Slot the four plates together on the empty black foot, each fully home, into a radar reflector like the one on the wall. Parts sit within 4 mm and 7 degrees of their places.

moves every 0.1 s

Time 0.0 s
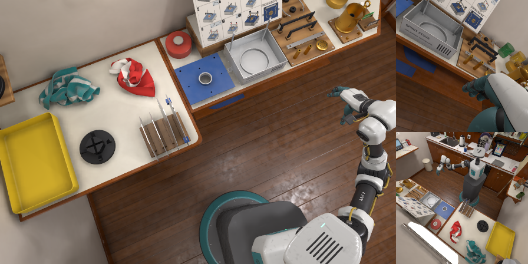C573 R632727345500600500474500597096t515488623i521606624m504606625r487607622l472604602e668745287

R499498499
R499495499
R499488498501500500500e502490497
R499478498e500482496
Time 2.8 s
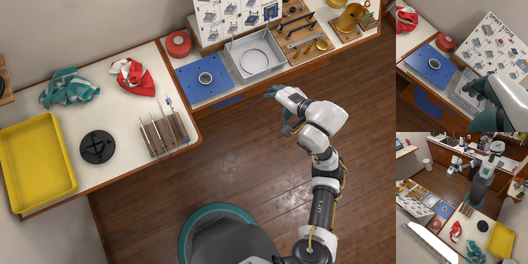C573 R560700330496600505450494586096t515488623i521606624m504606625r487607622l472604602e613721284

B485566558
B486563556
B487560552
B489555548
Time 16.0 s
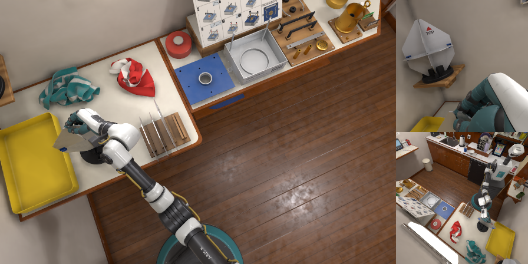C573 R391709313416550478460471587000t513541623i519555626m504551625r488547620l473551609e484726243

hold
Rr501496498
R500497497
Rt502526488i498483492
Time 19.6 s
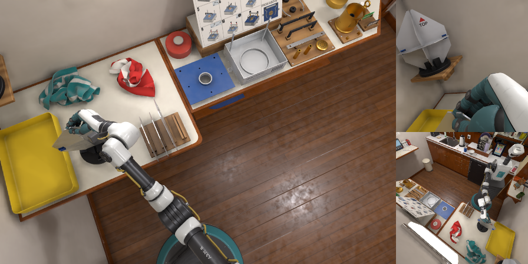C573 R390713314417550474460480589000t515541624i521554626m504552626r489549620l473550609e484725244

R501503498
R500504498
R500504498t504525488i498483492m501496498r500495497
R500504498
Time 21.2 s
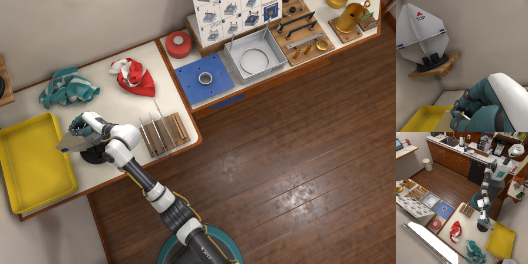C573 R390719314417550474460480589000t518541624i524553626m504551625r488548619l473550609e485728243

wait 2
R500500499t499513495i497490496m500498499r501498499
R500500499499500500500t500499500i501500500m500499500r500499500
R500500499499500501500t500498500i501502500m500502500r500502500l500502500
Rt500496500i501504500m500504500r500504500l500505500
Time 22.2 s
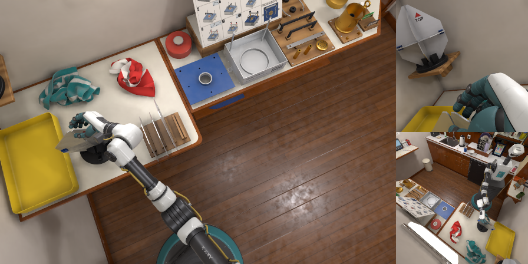C573 R392719315417549473460481590019t516530624i523564626m504563625r487561621l472562609e486728243

R521485506502501497500i498500500r500503501
R527485506501503498500
R534488503499510496500
R539492498499517493500
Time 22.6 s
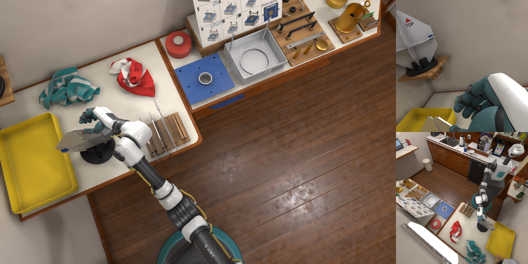C573 R403714318417553480467482593018t515530624i522564626m504564625r487563621l473565609e490731245

R542493494499523492500
R542493492499527493500
R542494491498529494500
R542496492497530495500
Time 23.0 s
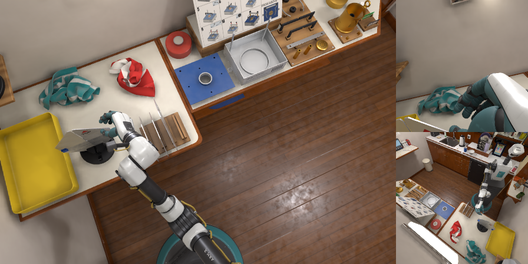C573 R420713317420560509500486599018t515530624i522564626m504564625r487563621l473565609e491740237

R543498493497530495500
R545500492496530496500
R546502491496530496500
R547503490496530497500
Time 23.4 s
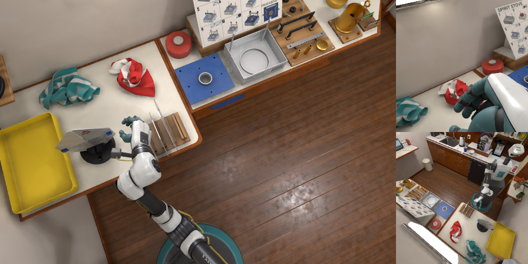C573 R438714316432565535538489592018t515530624i522564626m504564625r487563621l473565609e488744229

R547505489496530497500
R549506488496531497500
R550508487496531497500
R551508486497530498500
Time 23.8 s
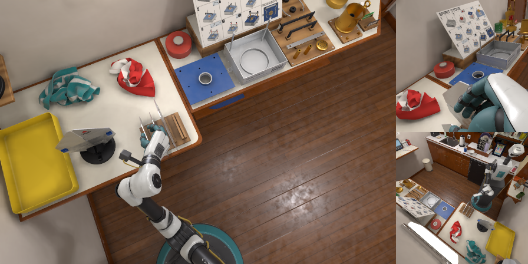C573 R458717313453569555571492570018t515530624i522564626m504564625r487563621l473565609e488747224

R548507486498528499500
R544506487499526499500
R534505490500521499500
R523504494500514499500
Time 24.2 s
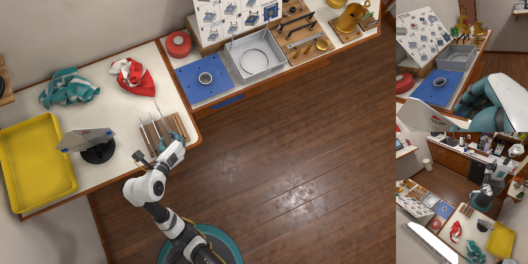C573 R474719310471570566588492547018t515530624i522564626m504564625r487563621l473565609e491750223

R511502497500507500500
R504500498500503500500
hold
hold
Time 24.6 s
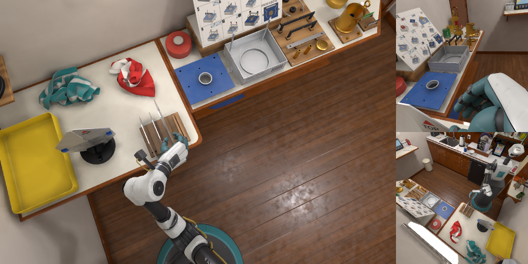C573 R477720310476570567591492541018t515530624i522564626m504564625r487563621l473565609e492750224

R498501501
R497505505
R496509508501500500500
R495511510
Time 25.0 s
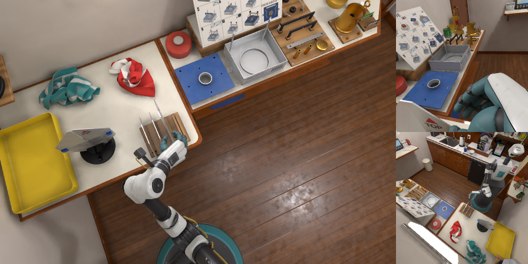C573 R475723312476569568591492541018t515530624i522564626m504564625r487563621l473565609e493751224

R495512512
R494513513
R494514514
R493515514
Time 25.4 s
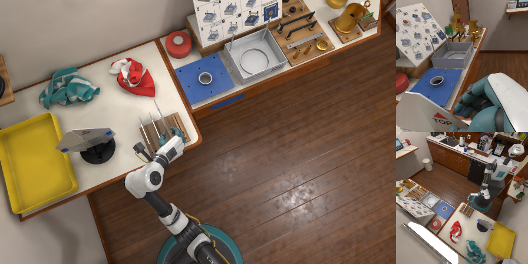C573 R473729318476569568591492541018t515530624i522564626m504564625r487563621l473565609e495751226

R494515515
R494515514
R495512512
R495509510t500505500i499494500m500495500r500495500l499495500
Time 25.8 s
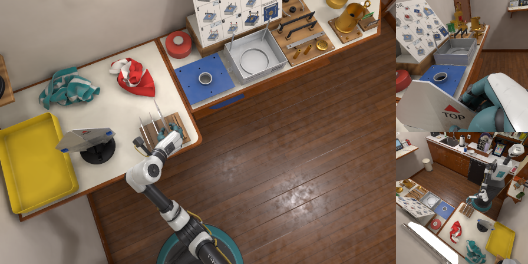C573 R471735324476569568591492541018t515530624i522564626m504563625r487563621l473565609e497751228

R497506507
R498505504t500505500i500494500m500495500r500495500l500495500
R499502501t500504500i500494500m500495500r500495500l500494500
Rt500504500i500494500m500495500r500495500l500494500
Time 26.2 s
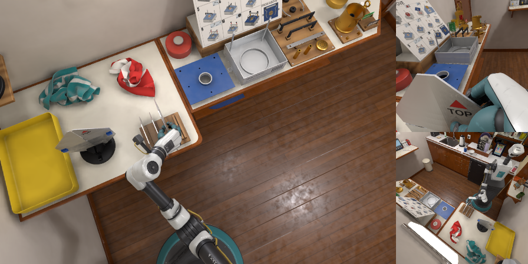C573 R470737326476569568591492541004t515536624i521556626m504556626r487556622l472558609e497751229

Rt500504500i500494499m500495500r500495500l500494500
Rt500504500m500495500r500496500
Rt500505498i500496498m500499499r500494500l500495500
Rt502517493i499491496m500497497
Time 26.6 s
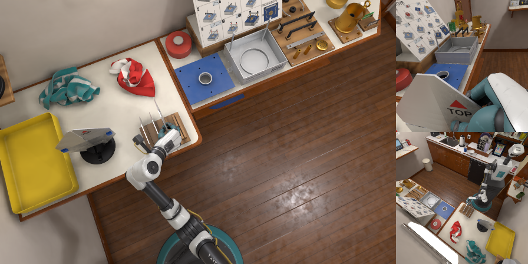C573 R470737326476569568591492541000t515538625i521552625m504553625r487551622l472552610e497751229

Rt503528487i499486494m500495496r501496498
R500494499t504530485i498485494m501494497r501494497l501497499
R500487499i498485493l502497499
R500480498i499484493
R499474497r502494497
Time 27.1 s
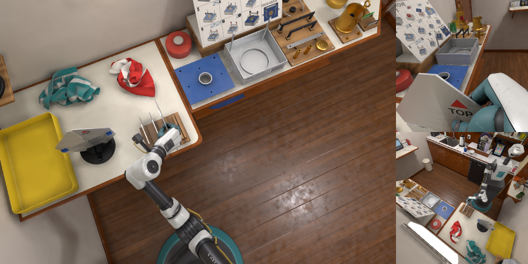C573 R470735326476569568591491542000t514539624i517551625m505552624r486551622l471551610e497750230

R500471498501500500500
R501470501503501499500
R503467505507501498500t502528486i499483492r501497499l500499499
R504464509511502496500
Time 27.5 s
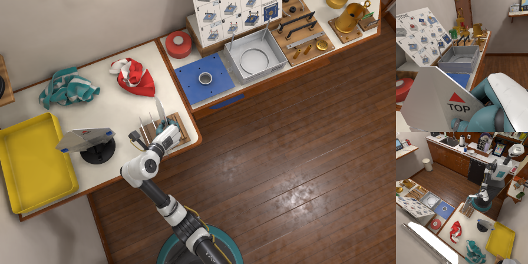C573 R470724327477567570591489541000t517540624i520552626m505551624r488548621l474548609e494746233

R505457513514502494500
R504450514516503492500i500481491r500499499
R504445514516504492500
R503442514515504493500
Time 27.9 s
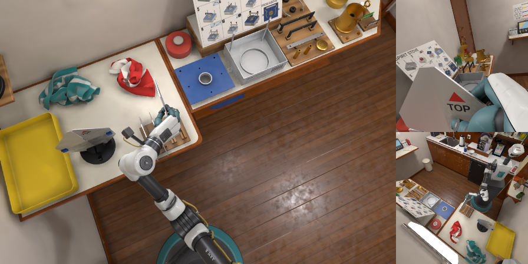C573 R472706333485554583590473534000t517540624i522552626m505551624r488549621l473548608e492741238

R503442514511505495500i497483492m499496499
R503441515506506497500
R504442515499507501500
R504444515492507504500
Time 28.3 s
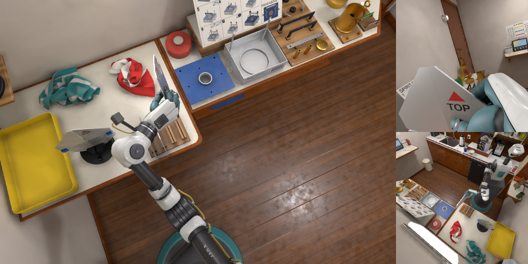C573 R473684340494547588591467524000t517540624i522553626m504551625r488549621l473549608e487726246

R504450513491506504500
R504458510496505500500
R504469506501503497500t501527487i498481491
R503477503503501497500
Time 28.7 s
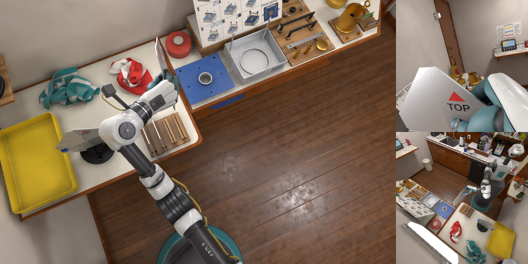C573 R475668345500554584593469520000t516541623i521553626m503551625r488549621l473549608e484707253

R501485500503500498500
hold
R500496498
hold
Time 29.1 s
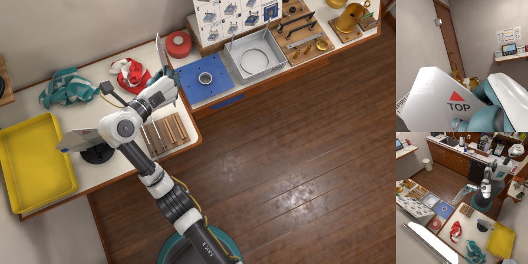C573 R475665346501552586593467519000t516541623i519553626m503551625r488549621l473548608e484705253

hold
hold
B500500501
B499501509
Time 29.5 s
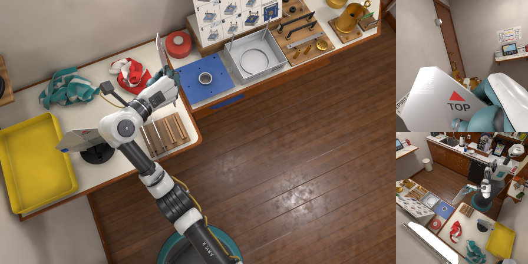C573 R475665346501552586593467519000t516541623i519553626m503551625r488549621l473548608e484705253

B498502523
B497503540
B497504555
Rt501526487i500480491r500499499 B496505566
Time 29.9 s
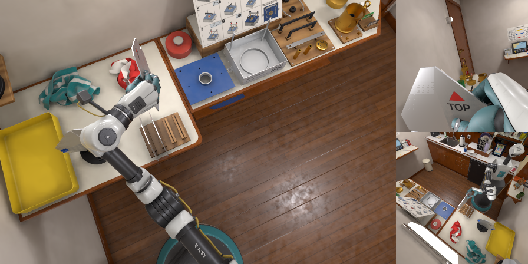C573 R456665340492552585590467528000t516541623i519553626m503551625r488549621l473548608e474705249

B495505571
B494505572
B495505569
Ri497482491 B496504559
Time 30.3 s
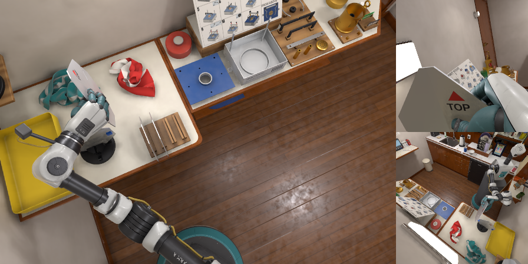C573 R420665323475552582583467546000t516540623i522553626m503551625r488550621l473549609e456705237

B497503548
B498502532
B499501516
hold
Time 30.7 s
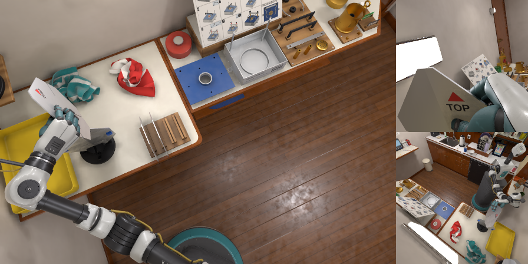C573 R403665312467552579578467554000t516540624i524552626m503551625r488550621l473549609e448705230

hold
B500500500
B506500497
B515501492
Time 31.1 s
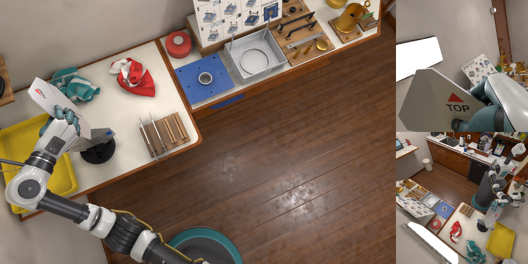C573 R404665312467552579578468554000t516540624i524552626m503551625r488550621l473549609e447705230

B525501486
Rt500527487r500499500l501499500 B529501484
B527500485
B518500490
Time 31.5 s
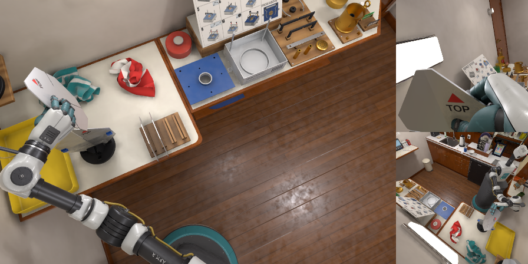C573 R399666321471552580580467551000t516540624i524552626m503551625r487550621l473550609e441705237

hold
hold
Ri495481491r501497499l501498499
hold
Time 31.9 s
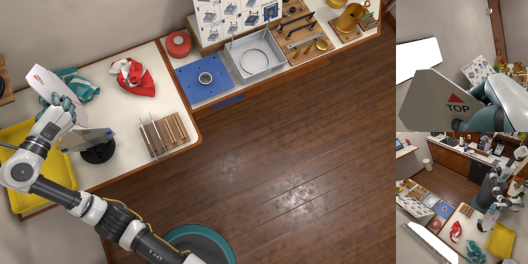C573 R401664321471551581581468550000t516540624i523552626m503551625r487550621l474549609e440706238

hold
hold
hold
hold
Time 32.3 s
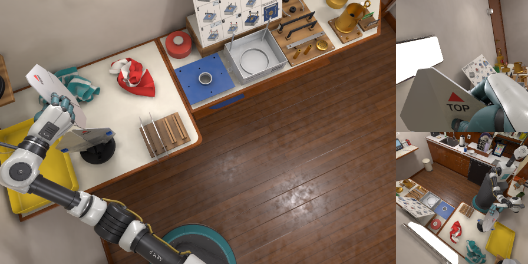C573 R399666322471552580580467550000t516540623i522553626m503551625r488549621l474549609e440705238

hold
hold
hold
R496501494499502501500
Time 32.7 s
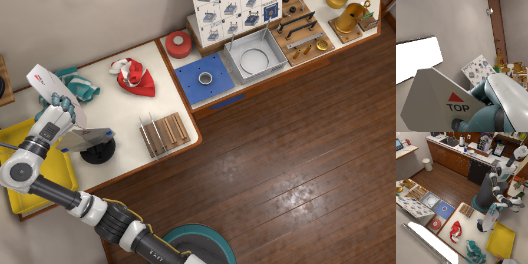C573 R400665322471552581580467550000t516540623i522553626m503551625r488549621l474549609e440705238

R492504488498504503500
R487507479496506505500
R485507474495508507500
R485506470495509507500
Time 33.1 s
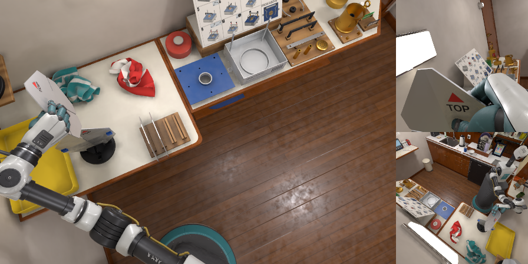C573 R395668316474554580585474545000t516540623i522553626m503551625r488549621l474549609e437702234

R487505471497508506500
R491505478498506502500
R495505487499504500500
R499503494
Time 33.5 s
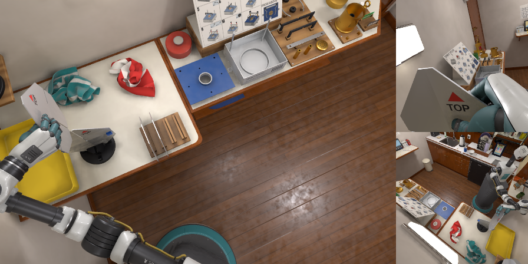C573 R392671307479556580590480538000t516540623i522553626m503551625r488549621l474549609e434698229

R501500497500501500500
hold
hold
hold
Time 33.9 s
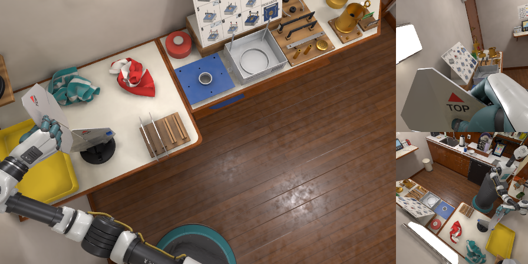C573 R392672307480556580590480537000t516540623i522553626m503551625r488549621l474549609e434698229

R500499498
R500501498500499501500
R500503498499499502500
R500502498
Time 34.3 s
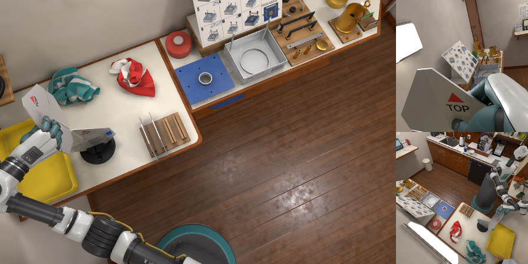C573 R391673307478557580590481538000t516540623i522553626m503551625r488549621l474549609e434699229

R501503498500499501500t501526488i497479490r500499499l500499499
R501505498
R501511498
R501516498
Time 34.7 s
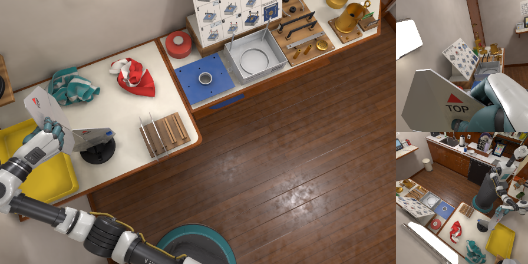C573 R391676307477557579590481539000t516540624i522552626m503551625r488550621l473548608e435702228

R501523498
R501525498
R501527498
R501526498
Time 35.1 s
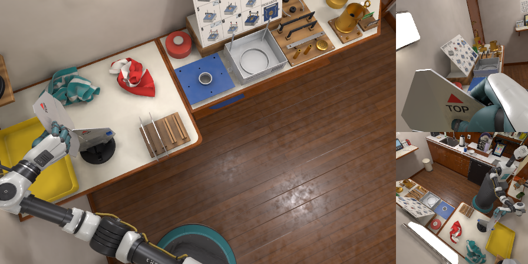C573 R391687307477557579590481539000t516540624i522552626m503551625r488550621l473549608e436710228

R500525498
R500522498
R501519498
R501515498
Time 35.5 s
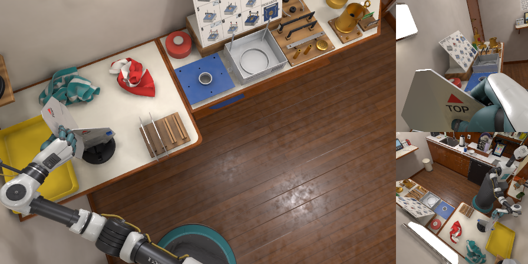C573 R391695307477556579590481539000t516540624i522552626m503551625r488550621l473549608e438717227

R501510498
R501505498
R501501498
hold
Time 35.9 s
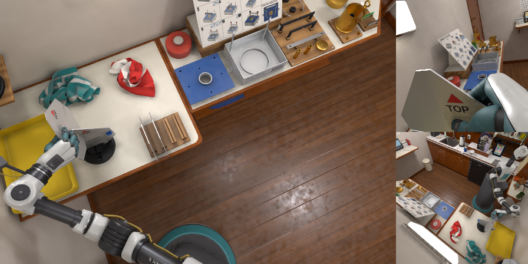C573 R391700307477557579590481539000t516540624i522552626m503551625r488550621l473549608e439719226

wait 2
R501498498
R502499498500500501500
R502500498500500502500
R502500498
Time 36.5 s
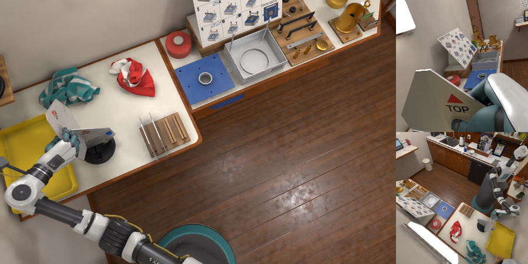C573 R391701307477556579590483539000t516540624i522552626m503551625r488550621l473549608e439719226

R501501498500500501500
R501501499
R501502499
R501503498m501497498r500499500l500499500
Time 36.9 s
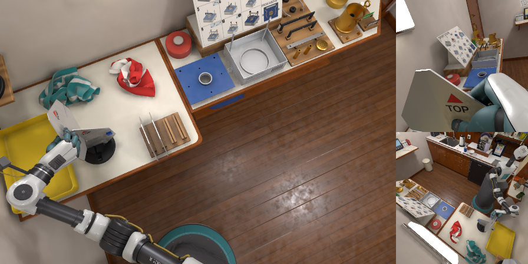C573 R391702307476557579590483539000t516540624i522552626m503551625r488550621l473548608e440720226

R501504498
R501504498
R501503498
R501504498
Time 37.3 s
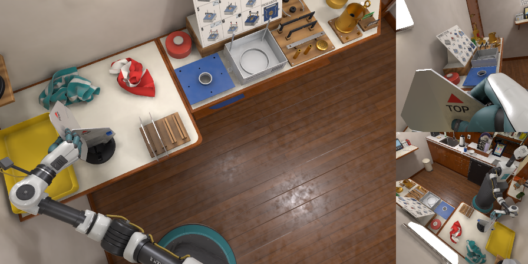C573 R391705307476557579590483539000t516540624i522552626m504551625r487550621l473549608e440722226

R500504498
R500504498
R501503498
R501504498
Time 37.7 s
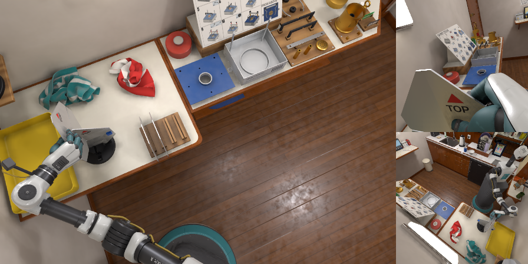C573 R391707307476557579590483539000t516540624i522552626m504551625r487550621l473549608e441723226

R501502498i497479489m500498499l501498499
hold
R501498498
hold
hold
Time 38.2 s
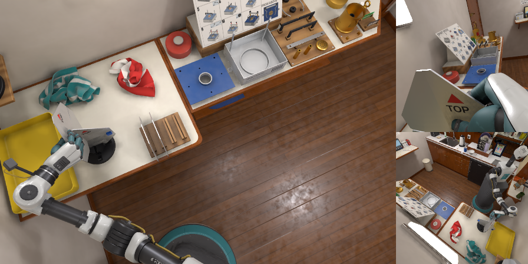C573 R391708307476557579590483539000t515540624i521552626m504551625r487550621l473548608e441724225

R501498498
R501499498
R501500498501500501500
R501500498
R501501498
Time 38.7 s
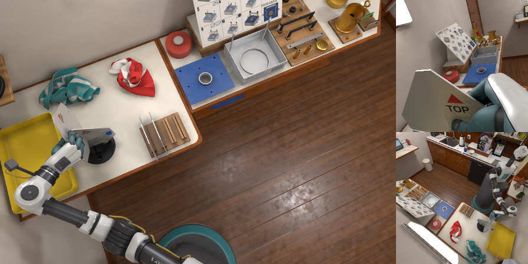C573 R391709307476556579591484539000t515540624i521552626m504551625r487550621l473548608e441725225

R501502498
R501504498
R501504498
R501502498
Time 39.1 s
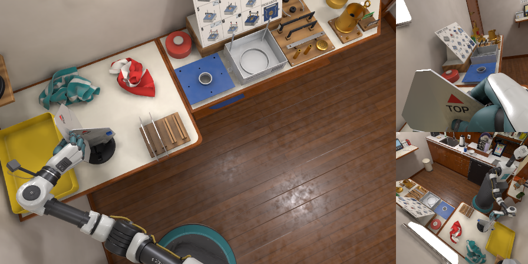C573 R391711307476556579591484539000t515540624i521552626m504551625r487550621l473548608e442726225

hold
hold
hold
R500503499
R500509499500499500500
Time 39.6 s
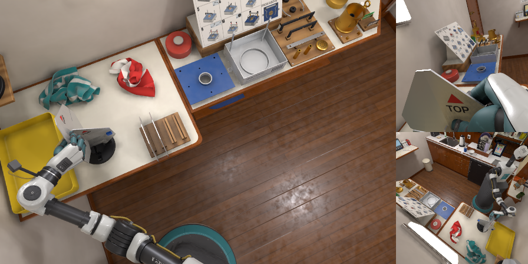C573 R391712307476556579591484539000t515540624i521552626m504551625r487550621l473548608e442726225

R501516499
R501518498
R501520498
R501521498
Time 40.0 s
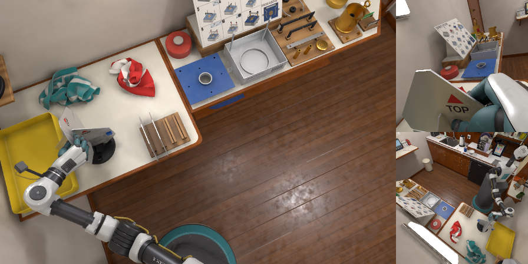C573 R391720307475556579590484540000t515540624i521552626m504551625r487550621l473548608e444730224

R501522498
R501522498
R501521498
R501520498
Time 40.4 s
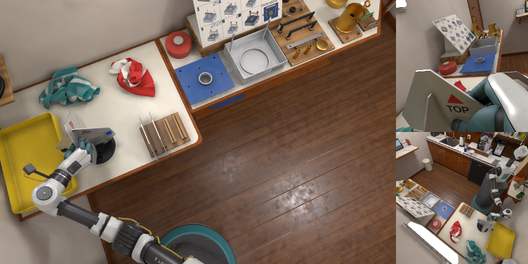C573 R391728307475556579590484540000t515540624i521552626m504551625r487550621l473548608e446734223

R501518498
R501514498
R501509499
R501505499
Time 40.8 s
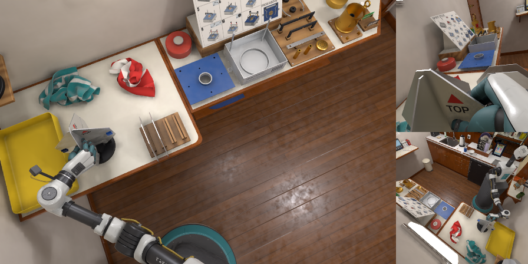C573 R391736307475556579590484540000t515540624i521552626m504551625r487550621l473548608e447736223

R500501499
hold
hold
hold
R501499499t502520492i498484493m500499500
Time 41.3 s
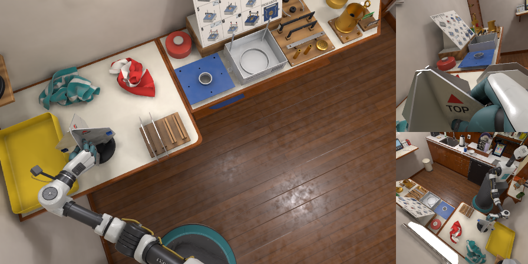C573 R391737307475556579590484540000t515540624i521552626m504551625r487550621l473548608e447736223

R501499498501500500500t500507498i499494498l501500500
R501499498502500500500t500499500i500501500m500501500r500501500l500501500
Rt499497500i500504500m500503500r500504500l499503500
R501499499502500501500t500495500i500508501m500506500r500506500l499503500
